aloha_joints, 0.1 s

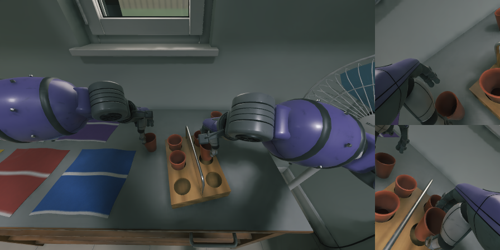R joints 98 42 -68 134 46 -94 68, 454 -71 918, 0 0 -100, 98 21 0, 46, tips 15 15 124, 24 77 125, 6 75 125, -10 43 55. L joints 123 53 -97 120 53 -72 74, 530 157 907, 0 0 -100, -100 1 0, 76, tips 15 -1 125, 23 -92 125, 6 -92 125, -10 -40 66. Torso joints 363. Base. Head 0 42. Camera 189 0 1249, 74 0 -67, 0 -100 0
[2.151, 0.930, -1.694, 2.100, 0.926, -1.252, 1.290, 0.79, 0.015, -0.001, 0.125, 0.023, -0.092, 0.125, 0.006, -0.092, 0.125, -0.010, -0.040, 0.066, 1.707, 0.741, -1.179, 2.333, 0.807, -1.640, 1.194, 0.48, 0.015, 0.015, 0.124, 0.024, 0.077, 0.125, 0.006, 0.075, 0.125, -0.010, 0.043, 0.055, 0.363, 0.000, 0.000, 0.000, 0.001, 0.734]

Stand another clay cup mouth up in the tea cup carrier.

[2.151, 0.930, -1.694, 2.100, 0.926, -1.252, 1.290, 0.79, 0.015, -0.001, 0.124, 0.023, -0.092, 0.125, 0.006, -0.092, 0.125, -0.010, -0.040, 0.066, 1.691, 0.744, -1.189, 2.332, 0.785, -1.627, 1.193, 0.33, 0.017, 0.029, 0.122, 0.023, 0.068, 0.124, 0.006, 0.068, 0.123, -0.010, 0.043, 0.055, 0.363, 0.000, 0.000, 0.000, 0.001, 0.734]
